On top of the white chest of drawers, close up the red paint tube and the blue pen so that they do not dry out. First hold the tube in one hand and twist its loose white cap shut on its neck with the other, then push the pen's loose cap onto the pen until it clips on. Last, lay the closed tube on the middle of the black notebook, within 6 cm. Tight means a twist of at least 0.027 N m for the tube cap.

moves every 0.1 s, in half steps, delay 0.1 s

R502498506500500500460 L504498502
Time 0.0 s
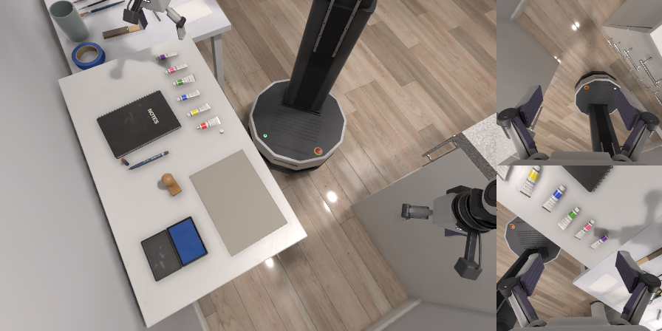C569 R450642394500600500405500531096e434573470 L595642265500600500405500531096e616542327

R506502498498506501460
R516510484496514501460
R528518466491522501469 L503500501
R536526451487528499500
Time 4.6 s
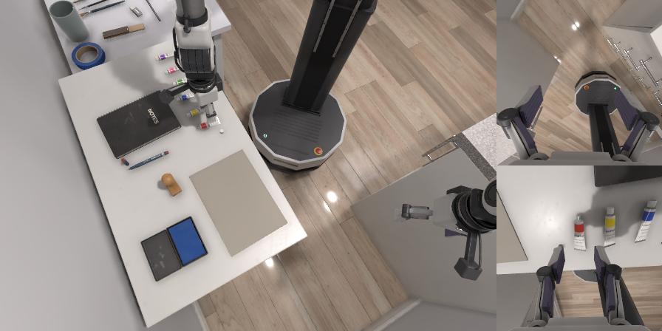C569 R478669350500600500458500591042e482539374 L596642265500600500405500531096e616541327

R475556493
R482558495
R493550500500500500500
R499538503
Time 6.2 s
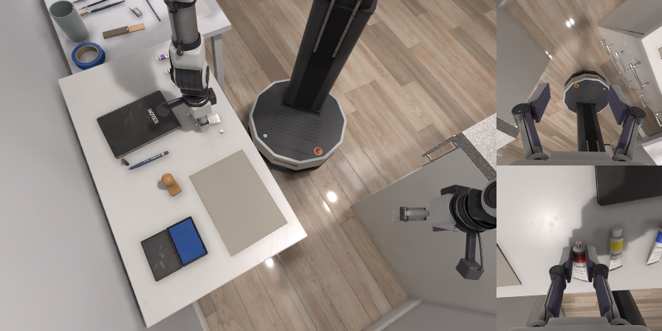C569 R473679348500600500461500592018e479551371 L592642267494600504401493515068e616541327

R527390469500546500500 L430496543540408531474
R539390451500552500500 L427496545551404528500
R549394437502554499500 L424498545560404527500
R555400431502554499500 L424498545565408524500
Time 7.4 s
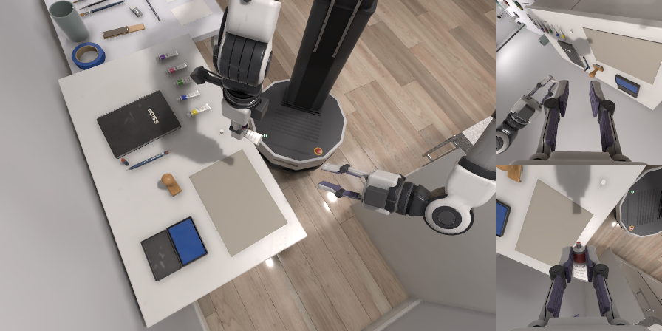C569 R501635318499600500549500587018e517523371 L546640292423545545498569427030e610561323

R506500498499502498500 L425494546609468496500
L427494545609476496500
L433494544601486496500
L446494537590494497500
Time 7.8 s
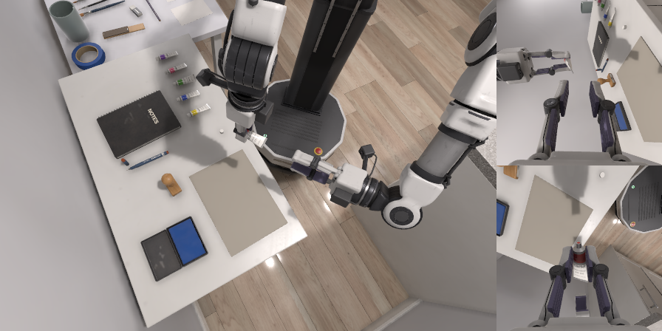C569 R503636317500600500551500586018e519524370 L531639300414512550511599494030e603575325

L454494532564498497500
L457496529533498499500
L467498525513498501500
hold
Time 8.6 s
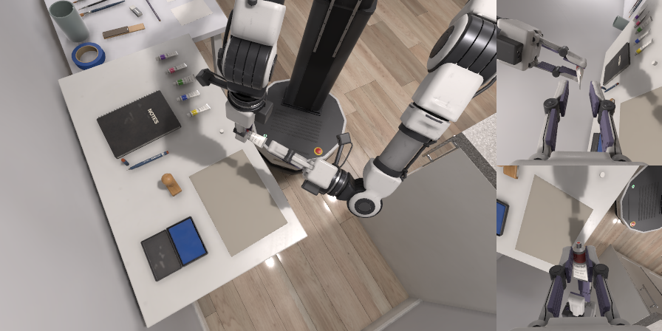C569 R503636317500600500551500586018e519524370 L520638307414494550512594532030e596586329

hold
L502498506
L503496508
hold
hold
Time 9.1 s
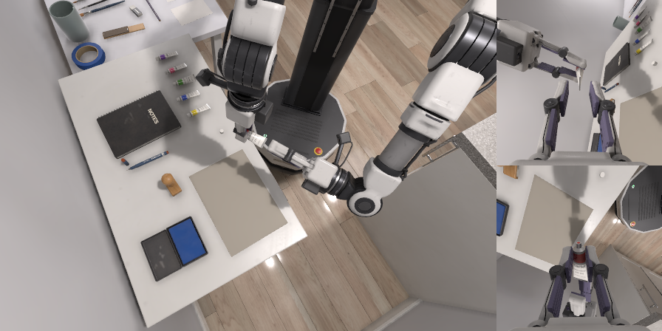C569 R503636317500600500551500586018e519524370 L520638307413494550512594532030e596586329

hold
L479498515
L456498528502502499500
L448498533
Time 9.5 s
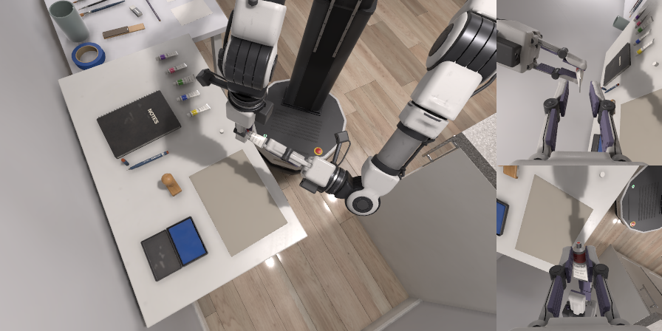C569 R503636317500600500550500586018e519524370 L517638309414494550512594532030e595586330

L456496528
L475496517
hold
hold
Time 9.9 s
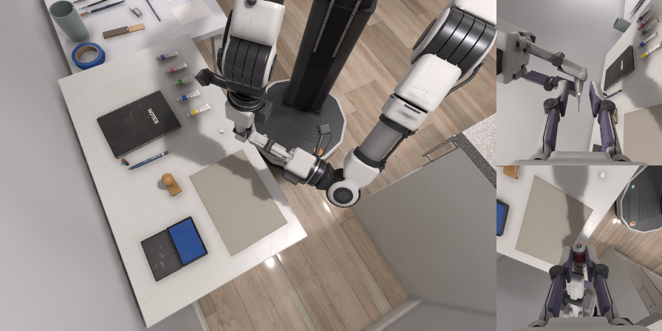C569 R503636317500600500550500586018e519524370 L509638313414494551513594533030e590587333

hold
hold
hold
L502496503500500500480
hold
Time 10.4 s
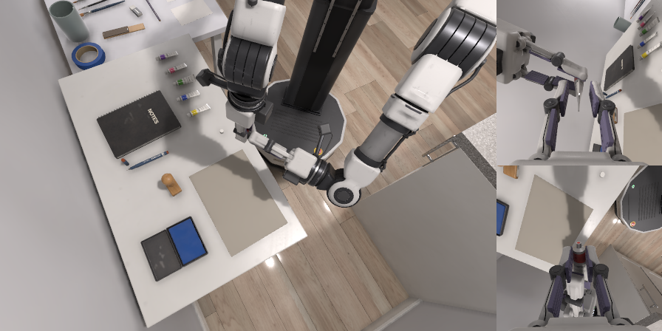C569 R503636317500600500550500586018e519524370 L510638313414494551513594533030e590587333

hold
hold
hold
hold
R502498503500500500516
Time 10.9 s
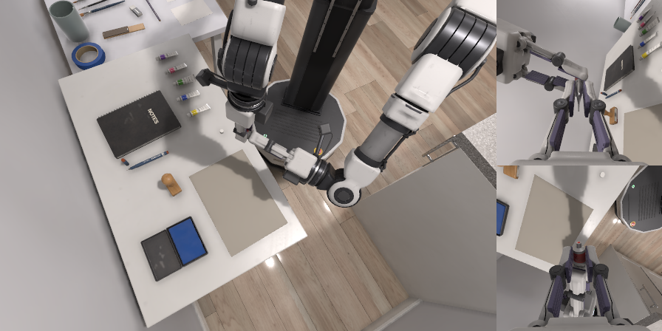C569 R503636317500600500551500586018e519524370 L510638313414494551513594533011e590587333

hold
hold
hold
R485494510 L513494498498500501500
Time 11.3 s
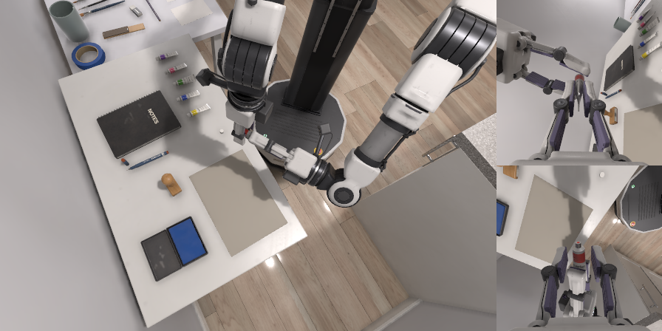C569 R503636317500600500551500586034e519524371 L510638313414494551513594533011e590587333

R459490526 L530484487497500502500
R442492540500488500500 L545476477486500507500
R437500550500468500500 L554472473466498514500
R449522559500444500500 L557470470453498520500
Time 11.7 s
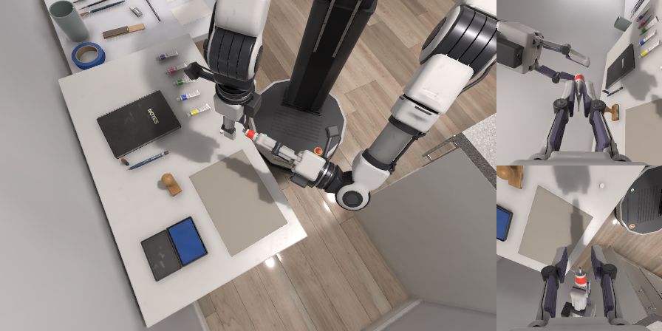C569 R496634321500600500548500588034e512522373 L514636310414494551511595529011e592584331

R467552569501420502500 L559470469449498521500
R489580573501404502500 L553474471453500520500
R505596571501396502500 L546476476461500517500
R515600567501398502500 L530484484474502511500
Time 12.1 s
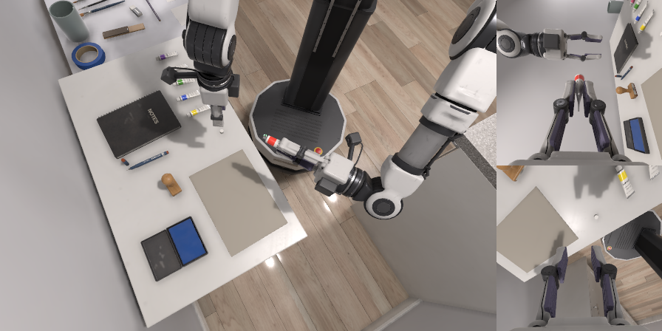C569 R488646335501600500491500600034e500525374 L526630303413499550496600494011e600574326

R515598565499400503500 L515492494
R513588554498410501500 L504496502
R509578538500424500500
R505554521500450500500
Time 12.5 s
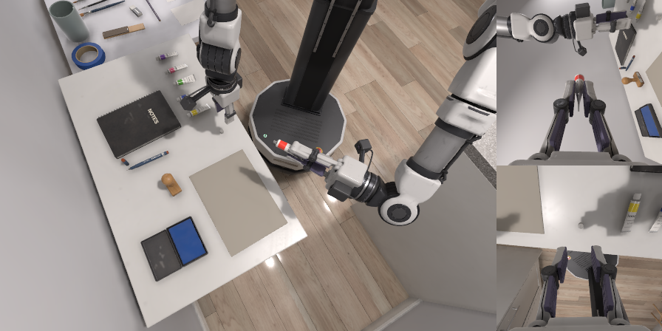C569 R491664346500600500436500577034e498534369 L529629301414501551493599485011e601573326

R504526509500476500500
hold
hold
hold
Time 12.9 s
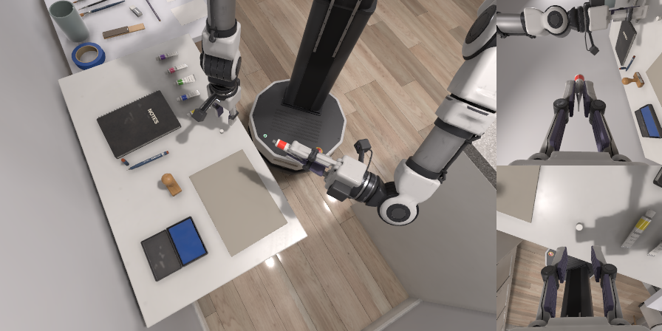C569 R491671348500600500420500560034e497540367 L529629301414501551493599486011e601573326

hold
hold
hold
R502498499
hold
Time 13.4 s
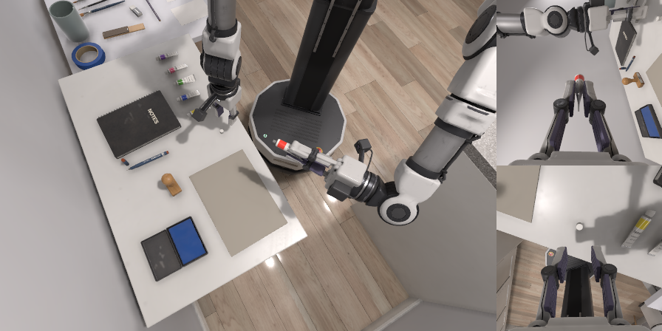C569 R491671348500600500421500561034e497540367 L529629301414501551493599486011e601573326

hold
hold
R490516492500500500496
R481534484
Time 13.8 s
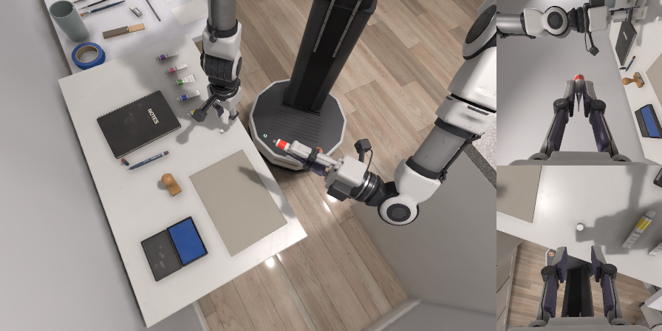C569 R491672347500600500420500561033e496541366 L529629301414501551493599486011e601573326

R479548480
R487550485499500503500
R495546493
R500534500
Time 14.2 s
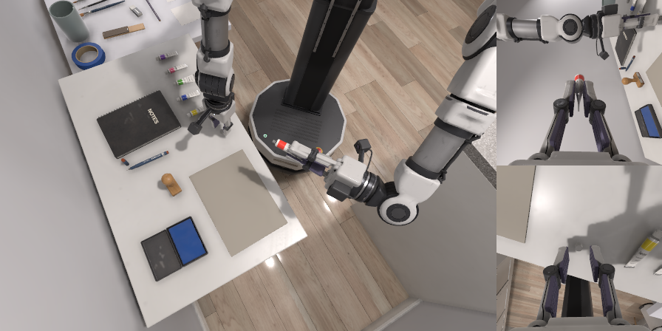C569 R487681344500600501420499561030e494549364 L529629301414501551493599486011e601573326

R502518503
hold
hold
hold
R501498502500500500479
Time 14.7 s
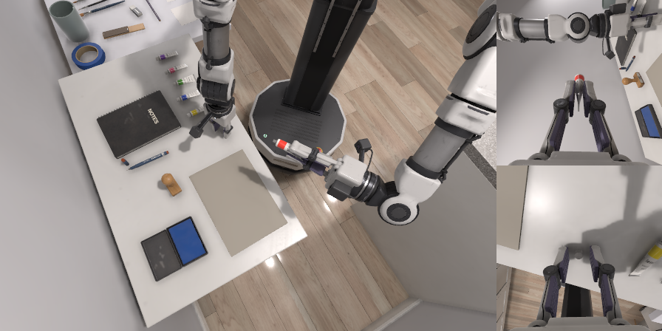C569 R487685344500600500420499561030e494554363 L529629301414501551493599486011e601573326

hold
hold
hold
R501494502
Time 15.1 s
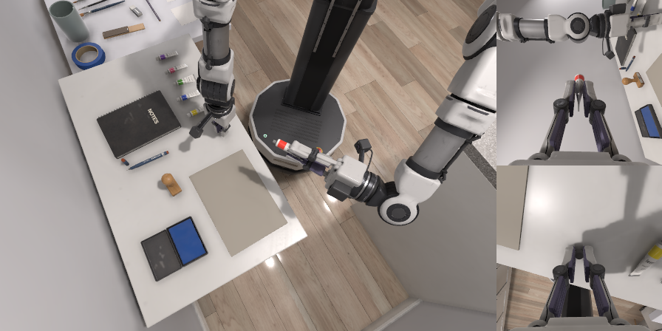C569 R487685344500600500420499561011e494554363 L529629301414501551493599486011e601573326

R501468502
R501444502498496497497
R503438501492486488500
R504450502488476482500
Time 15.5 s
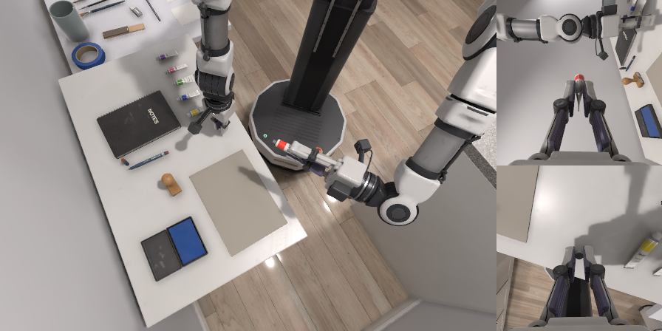C569 R487678344501600499419501559011e494549364 L529629301414501551493599486011e601573326

R503458501484468477500
R503456498479462473500
R507452493474460472500
R508448490469458473500
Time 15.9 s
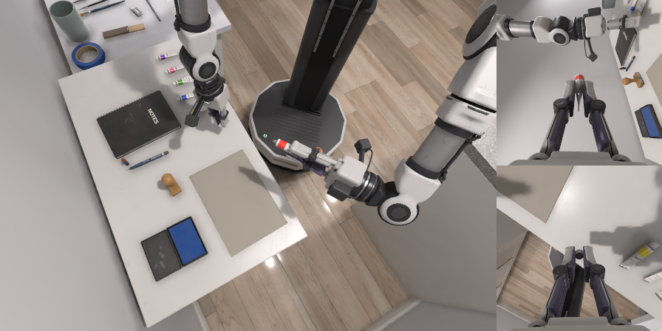C569 R488669343519598489410521538011e484541372 L529629301414501551493599486011e601573326

R511438485460450469500
R516426477448442463500
R518422466436440464500
R519422458430442465500
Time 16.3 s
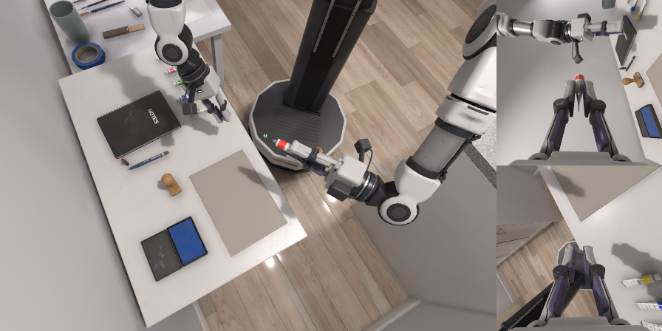C569 R490656339546584473412547495011e471537383 L529629301414501551493599486011e601573326

R522426451425448469500
R525430449419454471500
R530434445413460472500
R532438444411466476500
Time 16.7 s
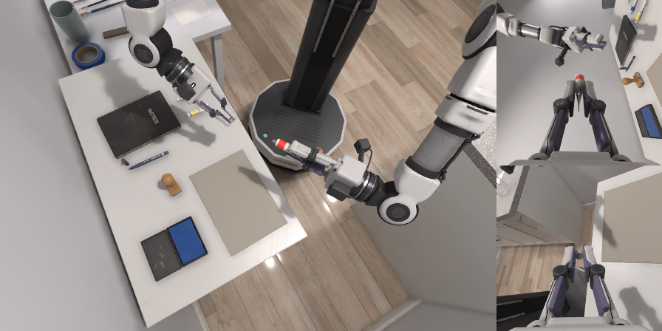C569 R494641329573553457433545441011e464540387 L529629301414501551493599486011e601573326

R539446447412476478500
R544454451413482480500
R549468459426490480500
R551480468441496485500
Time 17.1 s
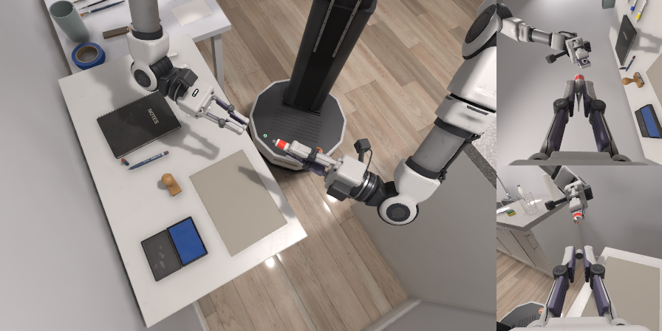C569 R502630317586509450450505414011e469554376 L529629301414501551493599486011e601573326

R551492475464498490500
R547496480
R534498489
R518500498
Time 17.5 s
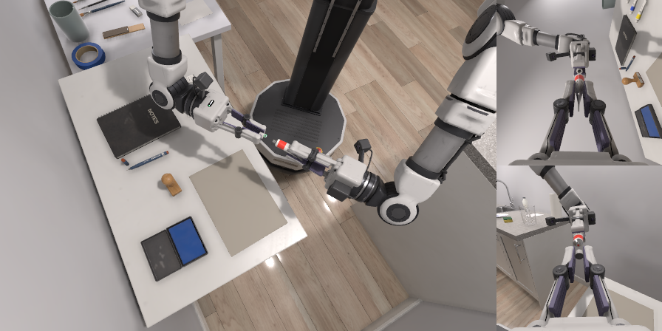C569 R509629312587498450450493413011e475558371 L529629301414501551493599486011e601573326

hold
hold
hold
hold
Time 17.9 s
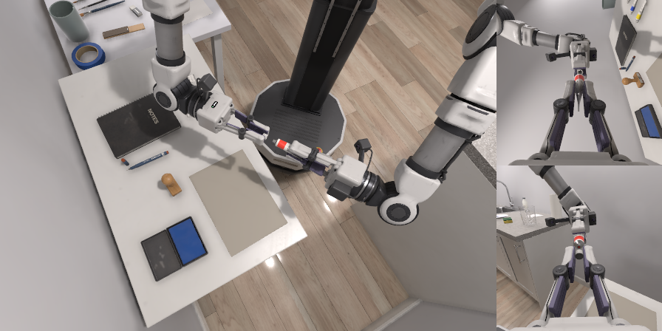C569 R510629312587498450450494413011e477558370 L529629301414501551493599486011e601573326

R507498500
R512498497499500498500
R514498495
R514498495
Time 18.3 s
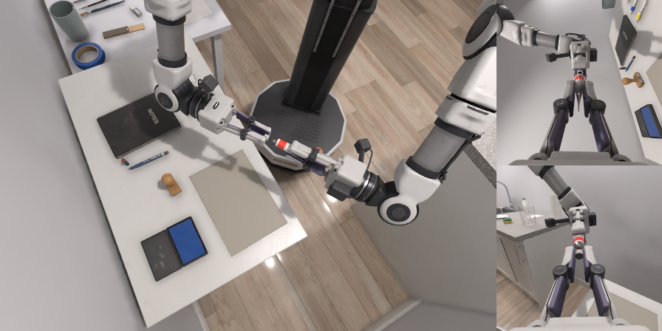C569 R512629311587497450450494414011e477559370 L529629301414501551493599486011e601573326

R512498497
R512498497
R511498498
R509496499
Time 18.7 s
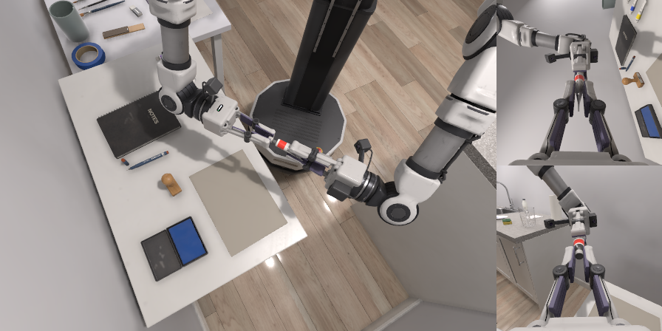C569 R514629310587497450450494413011e480559368 L529629301414501551493599486011e601573326

R509498499
R509498499
hold
hold
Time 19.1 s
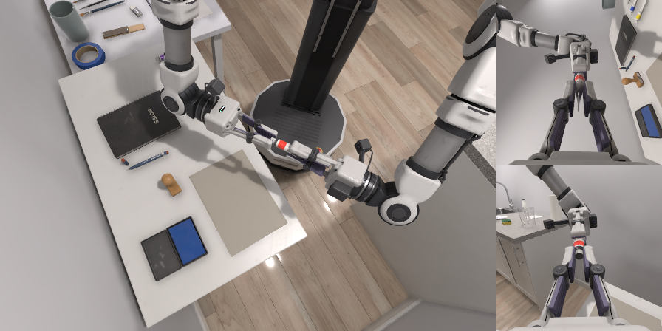C569 R515629309587497450450494414011e480559368 L529629301414501551493599486011e601573326

hold
hold
hold
R505498504
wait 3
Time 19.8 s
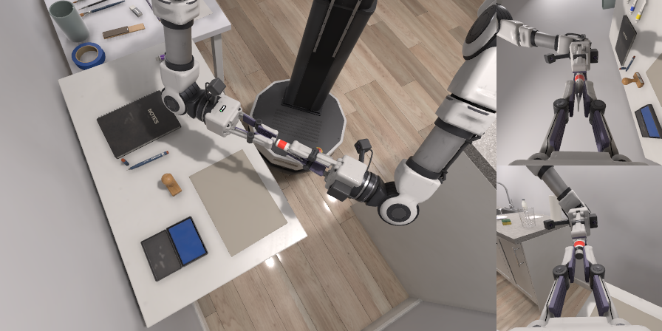C569 R515629310587497450450494414011e481559368 L529629301414501551493599486011e601573326

R504498502527498486500 L502498503479500512500
R504498502555498470500 L502498503458500524500
R503498501577496457500 L502496503441502534500
R503498501590496451500 L502496503431502538500
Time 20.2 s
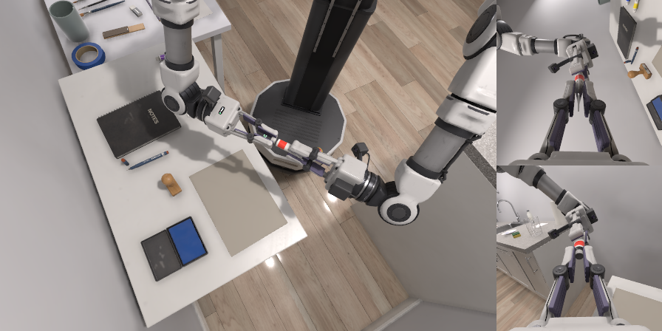C569 R515629310587497450452521415011e481559368 L529629301414501551482593468011e601573326

R504498502596496449500 L502496503426502541500
R504498502597496448500 L502496503426502541500
R504498502596496446500 L502498503426502541500
R503498501596498446500 L502498503426502541500
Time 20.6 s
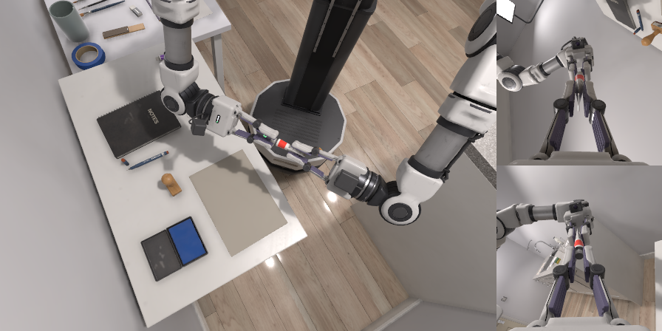C569 R515629309587498451474583450011e481558368 L529628301414503551460558429011e601572326

R503498501599498447500 L502498503425502542500
R501498502599496447500 L502498503425504542500
R502498503596496446500 L501498504425504542500
R502498503595498447500 L502498503426502541500
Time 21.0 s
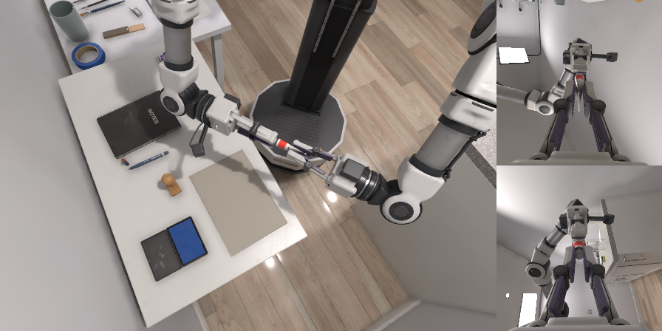C569 R515629309588498452510598516011e481558368 L529629301414505551449501414011e601571326

R504498502596498446500 L503496505426502541500
R504498502596496446500 L503498505426502541500
R503498501596496446500 L502498503426504541500
R503498501597496448500 L502498503426504541500
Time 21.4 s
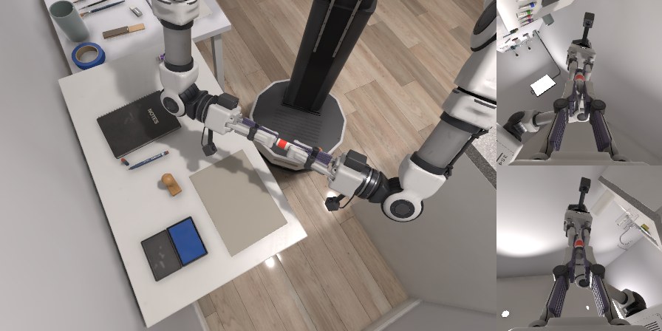C569 R515629310588497452540557571011e481559368 L529628302413506549456445429011e601569326

R503498501597496448500 L502498503426502541500
R502498503596498446500 L502498503426502541500
R502498503598498445500 L503500505426502541500
R502498503598498445500 L503500505426504541500
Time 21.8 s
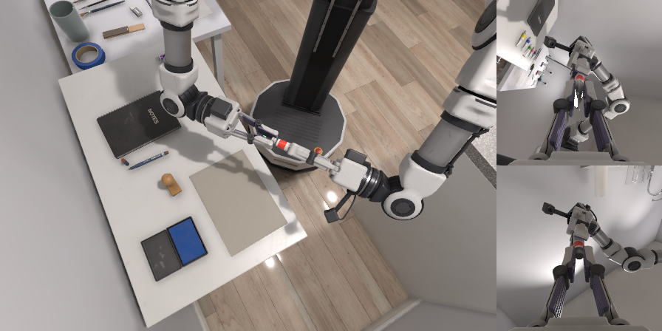C569 R515629309588497452546483587011e481560367 L529629302412506548477408469011e601568326

R503498501596496446500 L502498503426504541500
R503498501597496448500 L504498502425502542500
R501498502597498448500 L504500502426502541500
R502498503599498447500 L502500503425502542500
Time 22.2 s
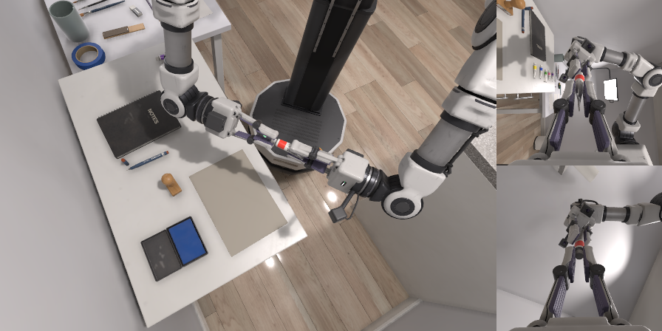C569 R515629309588496453525419553011e481560367 L529629302411504546505402519011e601568326

R502496503596498446500 L502498503425502542500
R502496503596498446500 L502498503426502541500
R501498502596498446500 L503498501425502539500
R501498502596496446500 L503500501425502539500
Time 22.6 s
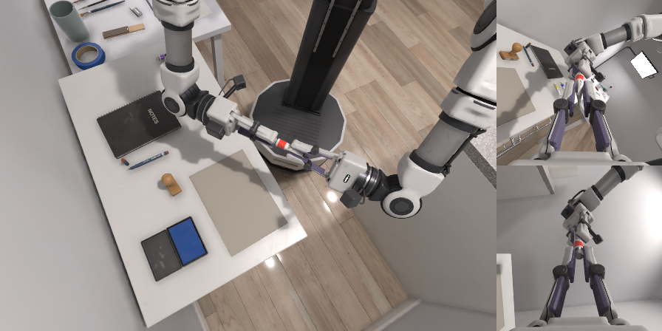C569 R515629310587496451489401488011e481559368 L529629302411503546531430564011e601569326

R502498503591496449500 L503498501430502539500
R502498503583498455500 L504498502437502536500
R502496503567498464500 L504498502449502528500
R501498502547498473500 L502498503463502520500
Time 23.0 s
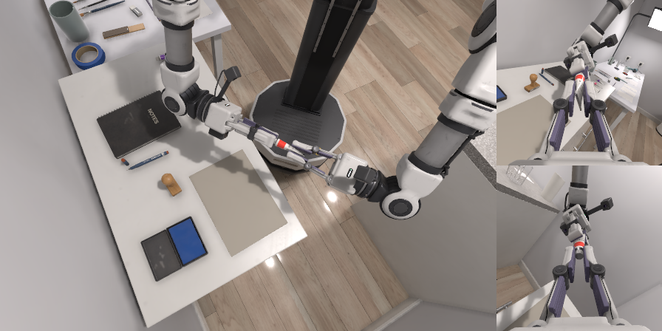C569 R515629310587497450461434435011e481559368 L529629302411501546545476586011e601570326

R501498502526500485500 L501498502481500511500
hold
R504498502502500499500 L504498502498500501500
hold
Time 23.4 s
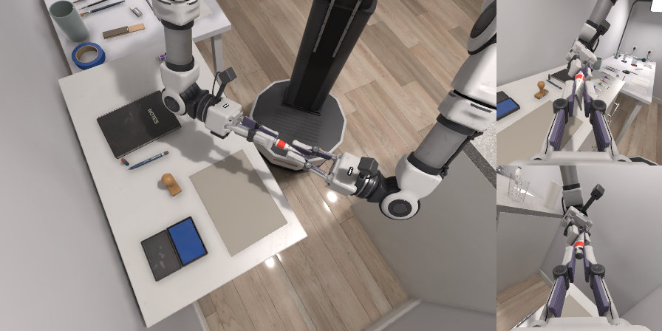C569 R515629309587497450455450426011e481559368 L529629301411501546546489588012e601571326

hold
R501498502500500500525
hold
hold
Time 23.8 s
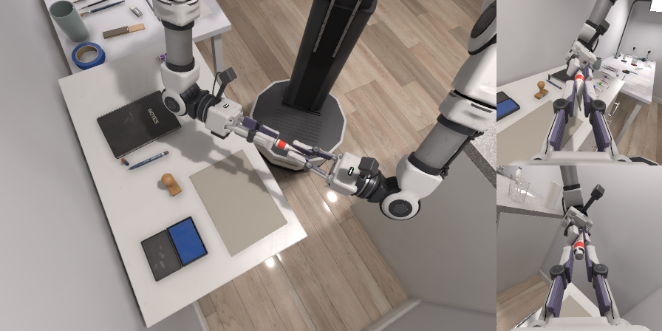C569 R515629309587496450455450426026e481559368 L529629301411501546546490588011e601571326

hold
R491498511498500504500 L499498506505500497500
R470500523492500513500 L493502507514500493500
R454502532482498530500 L486504512524500489500
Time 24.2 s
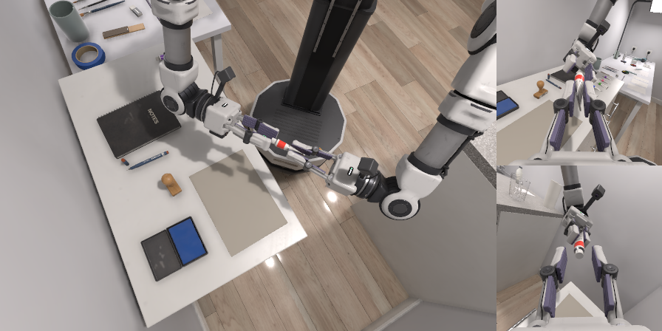C569 R514629310587497450456448426036e480559368 L529629302411501546546487588011e601571326

R453502530472496551500 L481506515529500485500
R464498525462490572500 L478508517534500482500
R470492520455484587500 L478508517537500480500
R476488519451474594500 L479510519540500477500
